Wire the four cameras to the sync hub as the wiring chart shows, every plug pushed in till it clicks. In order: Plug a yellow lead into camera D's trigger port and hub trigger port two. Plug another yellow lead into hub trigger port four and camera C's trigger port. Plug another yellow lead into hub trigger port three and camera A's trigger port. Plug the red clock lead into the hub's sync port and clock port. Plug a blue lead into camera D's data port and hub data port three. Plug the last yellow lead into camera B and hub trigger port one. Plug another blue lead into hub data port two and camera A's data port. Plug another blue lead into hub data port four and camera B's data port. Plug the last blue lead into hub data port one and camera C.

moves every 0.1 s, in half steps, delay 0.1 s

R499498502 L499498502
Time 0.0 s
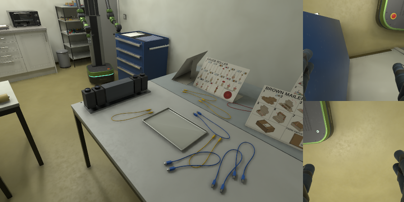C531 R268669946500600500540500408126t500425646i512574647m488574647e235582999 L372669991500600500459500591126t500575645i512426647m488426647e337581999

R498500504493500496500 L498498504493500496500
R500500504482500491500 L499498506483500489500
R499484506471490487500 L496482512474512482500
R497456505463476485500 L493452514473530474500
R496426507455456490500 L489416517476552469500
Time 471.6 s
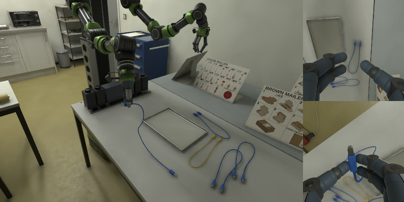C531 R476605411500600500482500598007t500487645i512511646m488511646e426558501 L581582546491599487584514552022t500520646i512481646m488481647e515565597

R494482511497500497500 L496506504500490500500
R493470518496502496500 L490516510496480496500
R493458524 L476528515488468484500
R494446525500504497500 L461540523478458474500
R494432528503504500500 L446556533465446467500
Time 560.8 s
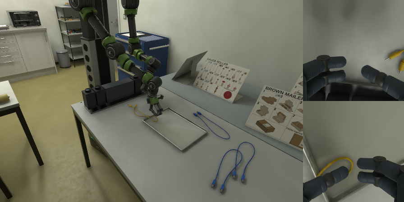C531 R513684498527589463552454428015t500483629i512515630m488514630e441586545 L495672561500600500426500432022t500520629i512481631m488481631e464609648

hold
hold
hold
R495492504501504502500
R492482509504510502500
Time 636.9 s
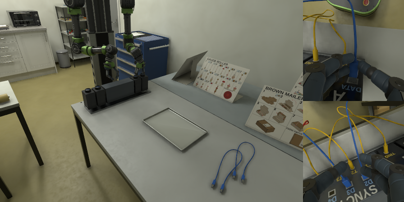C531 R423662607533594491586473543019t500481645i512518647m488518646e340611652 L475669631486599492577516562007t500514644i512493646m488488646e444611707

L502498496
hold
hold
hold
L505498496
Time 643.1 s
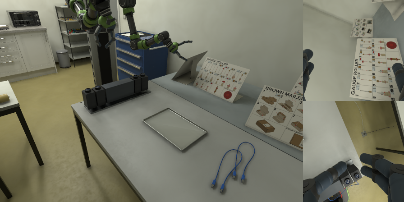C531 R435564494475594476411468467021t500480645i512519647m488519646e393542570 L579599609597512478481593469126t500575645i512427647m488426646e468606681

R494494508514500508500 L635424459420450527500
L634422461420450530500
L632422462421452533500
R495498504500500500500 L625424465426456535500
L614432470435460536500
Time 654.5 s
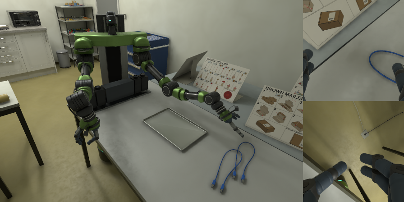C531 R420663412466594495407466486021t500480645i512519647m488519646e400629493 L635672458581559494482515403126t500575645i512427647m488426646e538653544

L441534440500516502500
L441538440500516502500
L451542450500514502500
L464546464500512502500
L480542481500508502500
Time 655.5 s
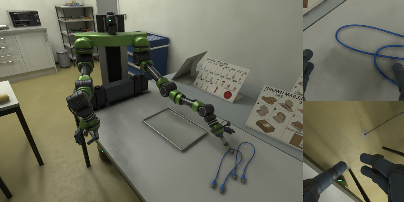C531 R419663412466594495407466486021t500480645i512519647m488519646e400629493 L622688443578560482467515407126t500575645i512427647m488426646e533652539

hold
L497498503
L497502503
L497504503
L497506503
L498504501
L498504501
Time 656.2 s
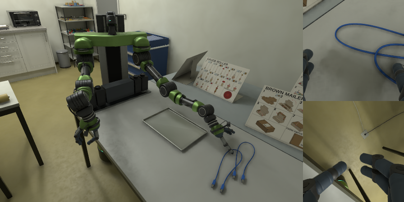C531 R419663412466594495407466486021t500480645i512519647m488519646e400629493 L622689443578560482467515407126t500575645i512427647m488426646e533652539

L497504503
hold
Lt500501500
L497498503
hold
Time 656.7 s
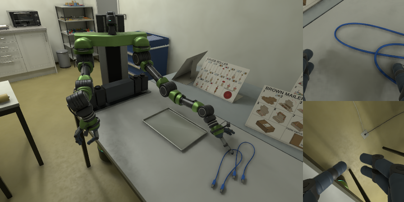C531 R419663412466594495407466486021t500480645i512519647m488519646e400629493 L622689443578560482467514407126t500575645i512427647m488426646e533653539

hold
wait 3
L498496518504500507500
L498496534506500516500
L499496551507498522500
L499496560508496527500t500495501i500504500m500505500
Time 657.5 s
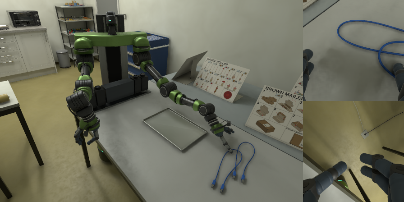C531 R419664412466594495407466486021t500480645i512519647m488519646e400629493 L622689446574565483466514407126t500576645i512427647m488426646e534653540

L498496564509494529500t500487500i500512500m500512500
L497496567508494533500i500512500m500512500
L498496572508492535500t500489500i500511500m500511500
L498496574508490535500t500488500i500511500m500511500
L497496578509488537500t500488500i500511500m500512500
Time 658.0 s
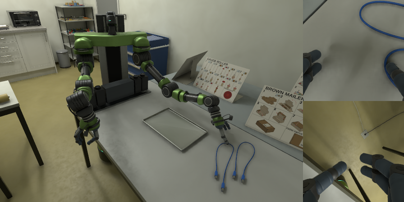C531 R419663412466594495407466486021t500480645i512519647m488519646e400629493 L622689460557582490467511406105t500563645i512441647m488441647e538657546

L495496577509488537500t500488500i500511500m500512500
L495496579507488539500t500488499i500511498m500512497
L495496579507488539500t500488494i500511493m500512492
L495498579507486539500t500488490i500512489m500512488
L495498579505486536500t500494493i500506493m500505493
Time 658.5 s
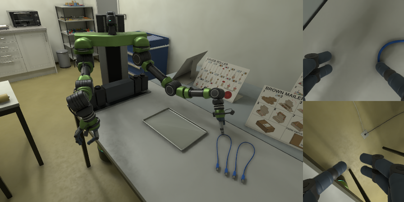C531 R420663412466594495407466486021t500480645i512519647m488519646e400629493 L620690477532595499473508404066t500543642i512459643m488460642e544656551

L494498575505486536500t500495493i500504493m500503494
L492498572504486534500t500498500i500501500m500501500
L493498568502488532500t500493499i500504499m500505499
L492500564502488525500t500498500i500501500m500501500
L492498558500490516500t500494497i500505498m500504498
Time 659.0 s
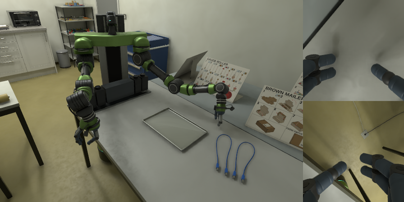C531 R419663412466594495407466486021t500480645i512519647m488519646e400629493 L619690492508600504481505402053t500536636i512465637m488466636e551655558

L492498549500490508500t500491496i500507498m500506498
L494498533t500490496i500507498m500507498
L496498517t500504500i500498500m500498500
Lt500509500i500494499m500494500
hold
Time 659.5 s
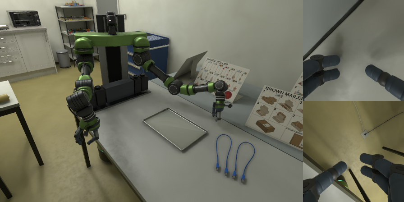C531 R419663412466594495407466486021t500480645i512519647m488519646e399629493 L618690501501600504487504401041t500529633i512471634m488471634e551660563

hold
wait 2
L498496500
L500496500
hold
hold
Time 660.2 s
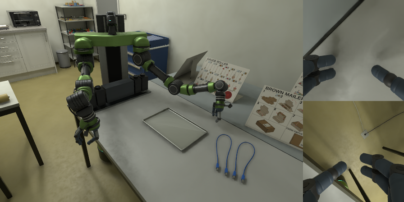C531 R419663412466594495407466486021t500480645i512519647m488519646e400629493 L618690501501600504486504401053t500536633i512466633m488466634e551660563

hold
L498482493499498496500t500504506i500496506m500496506
L499468481501496490500t500512513i500492512m500492512
L496464450502494482500t500512512i500487512m500486512
L495470420501492478500m500490507
L493480395502490474500t500504502i500494503
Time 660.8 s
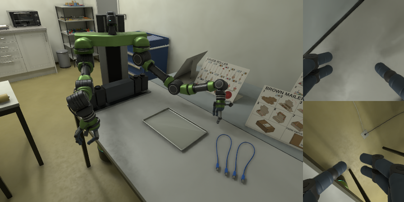C531 R420663412466594495407466486021t500480645i512519647m488519646e400629493 L618686498506600504489505401072t500546643i512457644m488457644e551658561

L495486389503490472500
L493490395503490472500
L494492410502492476500
L496500433501494480500
L497508456500494485500
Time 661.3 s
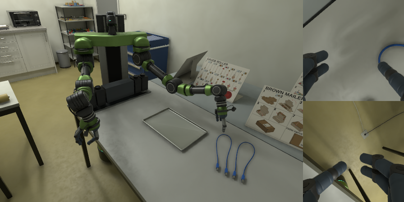C531 R419663412466594495407466486021t500480645i512519647m488519646e400629493 L618684475524597508497509400081t500549645i512451647m488451646e545648548

L498508477
L498504491499498496500
hold
hold
hold
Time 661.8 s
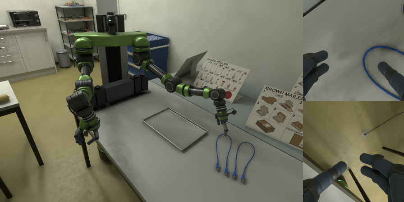C531 R420663412466594495407466486021t500480645i512519647m488519646e400629493 L618685469530595509501509400081t500550645i512451647m488451646e543645544

hold
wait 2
L495496503
hold
hold
L497498503
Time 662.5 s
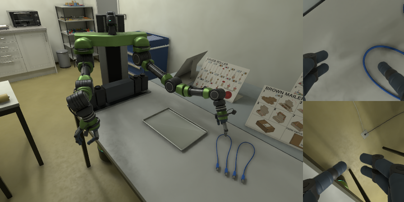C531 R419663412466594495407466486021t500480645i512519647m488519646e400629493 L618685469530595509501509400081t500550645i512451647m488451646e543645544

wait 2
L501508511
L504520517502502500500
L504526517
L500520515
L496510526499502506500
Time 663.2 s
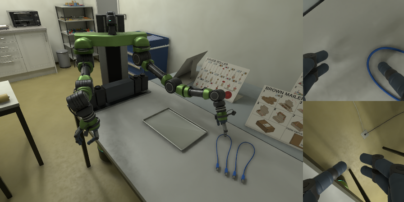C531 R420663412466594495407466486021t500480645i512519647m488519646e400629493 L619688471530595510500510401081t500550645i512451647m488451646e543647545

L495502544497502512500
L496502565498504518500
L497500578497504522500
L495500585498504524500
L495500587498504526500
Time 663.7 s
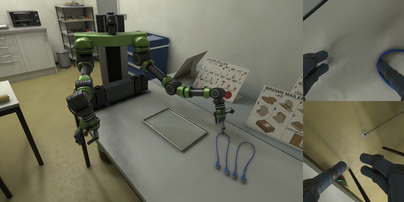C531 R419663412466594495407466486021t500480645i512519647m488519646e400629493 L618690480521597507497508400082t500550645i512451647m488451646e545655551

L494500587498504526500
L495500585498504524500
L495500577499504520500
L494496565t500495500i500504500m500505500
L494488540500502508500t500488491i500511492m500513490
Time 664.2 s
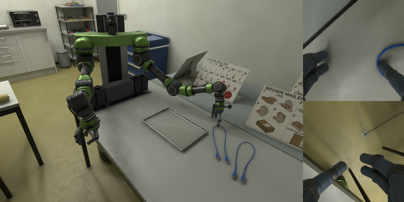C531 R419663412466594495407466486021t500480645i512519647m488519646e400629493 L617690499504600504492505400082t500550645i512451647m488451646e549661562

L496478516t500488490i500511491m500512489
L499470489496506501500t500487486i500513485m500512486
L499468473492510500500t500488490i500511489m500510491
L497476456t500489494i500511493m500511495
L495486447t500490498i500510498m500510499
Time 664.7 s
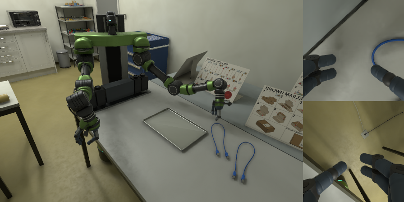C531 R419663412466594495407466486021t500480645i512519647m488519646e399629493 L617687502501600502489502401047t500533632i512468633m488469632e551660563

L496492460m500505500
L497496481t500495500i500505500m500505500
Lm500501500
Lt500496498i500502499m500503499
Lt500498500i500503500m500503500
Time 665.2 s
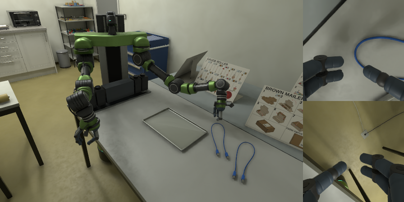C531 R420663412466594495407466486021t500480645i512519647m488519646e400629493 L616685494500600501487501401027t500522630i512478631m488478631e552655560

Lt500496498i500503499m500503499
Lt500500501i500502500m500501500
L498496500
Lt500501501
hold
hold
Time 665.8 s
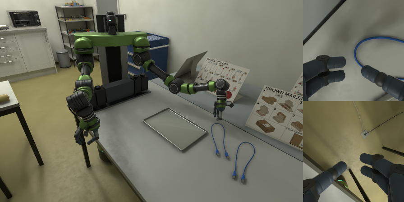C531 R419663412466594495407466486021t500480645i512519647m488519646e400629493 L616685494500600501487501401022t500520630i512481630m488481630e552655560

L505512497500504502500
L510526494500506502500
L514538495
L511542497498504500500
L506538501
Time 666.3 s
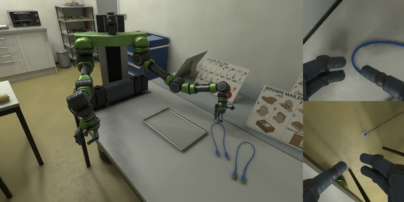C531 R420663412466594495407466486021t500480645i512519647m488519646e400629493 L618690493499600501484500401022t500520630i512481630m488481630e553653559

L501528502
L497516503
hold
hold
hold
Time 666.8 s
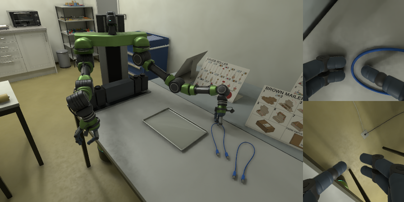C531 R419663412466594495407466486021t500480645i512519647m488519646e400629493 L619695493500600500484500401022t500520629i512481630m488481630e552654560

hold
Lt500495500i500505500m500505500
hold
L498500501502498499500m500505500
Lt500496500i500505500m500505500
Lt500496501i500505500m500505500
Lt500496501m500505500
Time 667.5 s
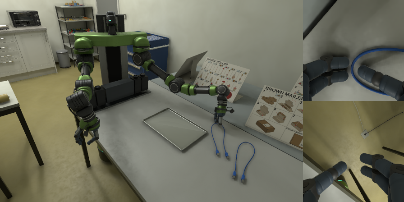C531 R419663412466594495407466486021t500480645i512519647m488519646e400629493 L619695493500600500484500401011t500514629i512486630m488486630e552654560

Lt500496501i500505500m500505500
Lt500496500i500505500m500505500
Lt500496500i500505500m500505500
Lt500500501i500501500m500501500
Lt500498499i500502499m500502499
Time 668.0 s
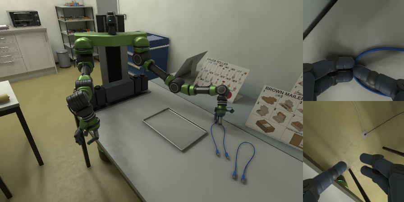C531 R419663412466594495407466486021t500480645i512519647m488519646e400629493 L619695493500600501485501401000t500508629i512493630m488493631e552654560

Lt500494496i500504497m500505497
L498496501t500491494i500507496m500507496
L498486500500502500500m500507496
L498472501
L499458506i500506497
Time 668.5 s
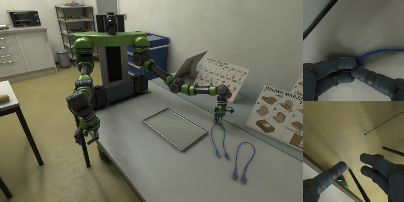C531 R420663412466594495407466486021t500480645i512519647m488519646e400629493 L619695493500600501484501401000t500505627i512495629m488496630e552654560

L499452512
L500452515
L499464514
L498478508
hold
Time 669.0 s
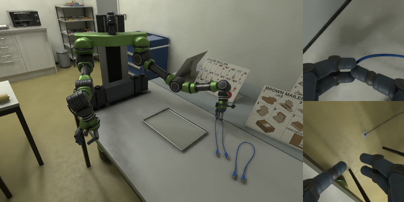C531 R419663412466594495407466486021t500480645i512519647m488519646e400629493 L619686495500600501484501401000t500505627i512496629m488496629e553652560

hold
hold
hold
R497494503 L498494501
R497490503e500484500 L498488501e500490500
R497482503e500476500 L497480503e500482500
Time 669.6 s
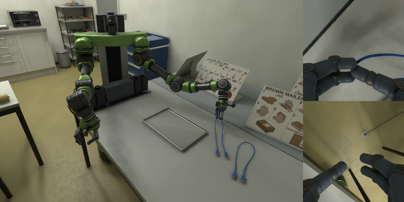C531 R419663412466594495407466486021t500480645i512519647m488519646e400629493 L619685495500600501484501401000t500505627i512496629m488496629e554652560

R497474503e500466500 L497472503e500472500
R497466503e500460500 L497464503e500462500
R497458503e500452500 L498456501e500454498
R497452503e500446498 L498450501e500450498
R497444503e500440498 L498442501e500446498
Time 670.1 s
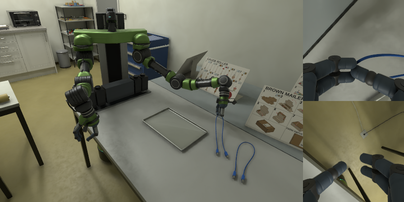C531 R419656412466594495407466486021t500480645i512519647m488519646e399623493 L619678495500600501484501401000t500505627i512496629m488496629e554646560

R497442503e500438498 L498440501e500446498
R497446503e500442498 L498444501e500448498
R497452503e500446500 L498452501t500493496e500452498
R497458503e500450500 L498456501e500454498
R497458503e500452500 L498458501i500506497e500454498
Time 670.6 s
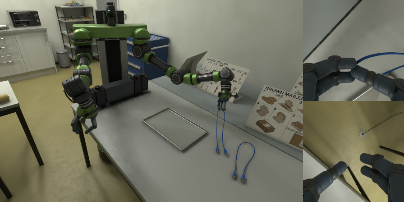C531 R419646412466594495407466486021t500480645i512519647m488519646e399612493 L619668495500600501484501401000t500505627i512496629m488496629e554635560

R497458503e500452500 L498456501m500506497e498454500
R497458503e500450500 L498456501e500454500
R497458503e500450500 L497454503e500454500
R499456504e500450500 L497454503t500492495e500454500
R499458504e500450500 L498456501e498454500
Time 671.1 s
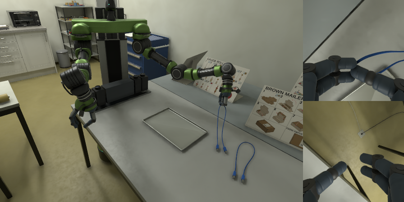C531 R419636412466594495407466486021t500480645i512519647m488519646e399603493 L620657495500600501484501401000t500505628i512496630m488496630e554626560

R497456505e500450500 L498456501e499454498
R497458503e500452500 L498458501m500507496e499454498
R497460503e500452500 L498458501e499456498
R497462503e500454500 L496460501e499458498
R497458503e500452500 L498456501e498456500
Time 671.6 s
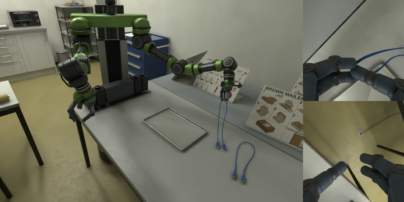C531 R420627412466594495407466486021t500480645i512519647m488519646e400594493 L620649495500600501484501401000t500504628i512496630m488496630e554617560

R497456503e500450500 L498456501e498454500
R497458505e500450500 L497456503e500454500
R497456505e500448500 L497454503e498452500
R497454505e500446500 L497450503e500450498
R497454503e500446500 L498452501e500450498
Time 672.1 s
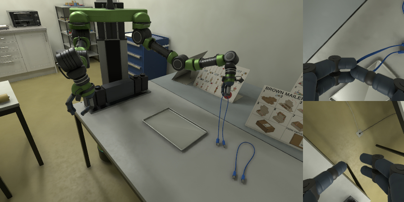C531 R420617412466594495407466486021t500480645i512519647m488519646e400585493 L620639495500600501484501401000t500504628i512496630m488496630e554608560

R497458503e500448500 L496454501e500454498
R497460503e500450500 L496458501e499456498
R497456503e500448500 L496454501e499454498
R497456503e500448500 L498456501e500452498
R497458505e500450500 L497456503e500454498
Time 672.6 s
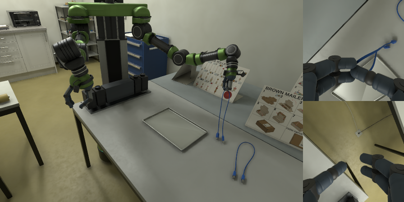C531 R420608412466594495407466486021t500480645i512519647m488519646e400576493 L619630495500600501484501401000t500504628i512496630m488496630e554599560

R497458505e500450500 L497456503e500454498
R497458505e500450500 L497456503e500454498
R497454503e500446500 L498454501e500452498
R497458503e500448500 L498456501e500454498
R497460503e500450500 L498456501e499454498
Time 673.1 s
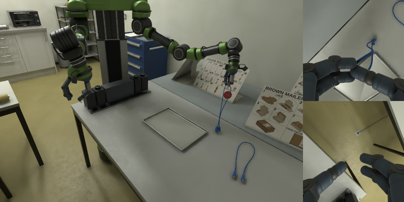C531 R420599412466594495407466486021t500480645i512519647m488519646e400566493 L620621495500600501484501401000t500504628i512496630m488496630e554589560

R497460505e500450500 L496456501e499454498
R495456505e500448500 L496454501e499452498
R495454505e500446500 L495454503i500507496e499452498
R495452505e500444500 L497452503e500450498
R497454503e500446500 L497452503e500450498
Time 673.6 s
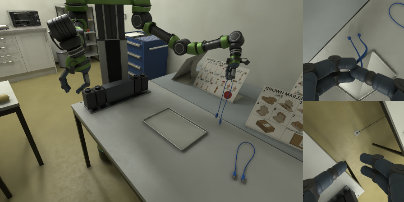C531 R420589412466594495407466486021t500480645i512519647m488519646e400557493 L619611495500600501484501401000t500504628i512496630m488496630e554580560

R497456503e500448500 L498454501e500452498
R497462503e500452500 L498460501e500456498
R497464505e500454500 L496462501e499458498
R497462505e500452500 L495460503e499456498
R497456505e500448500 L495454503e499452498
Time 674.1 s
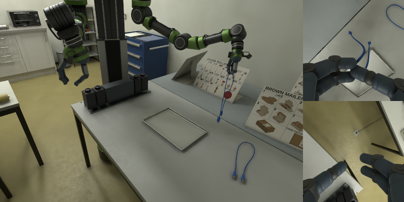C531 R420581412466594495407466486021t500480645i512519647m488519646e399548493 L620603495500600501484501401000t500504628i512496630m488496630e554571560

R497454505e500444500 L497452503e500450498
R497454505e500444498 L497450503e500450498
R497458503e500446498 L498454501e500450498
R497458503e500448498 L498456501e500452498
R497460503e500450500 L496458501e500454498
